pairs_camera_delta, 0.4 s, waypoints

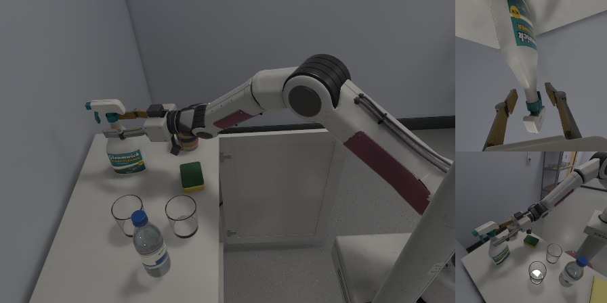R -315 -78 971, -94 0 33, -25 68 -69, 70. Camera 1611, -6 -72 -69

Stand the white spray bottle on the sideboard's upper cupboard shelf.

position x=-7 y=+0 z=+2 rotation rx=+0.0 ry=+0.0 rz=+0.1 grip=-40
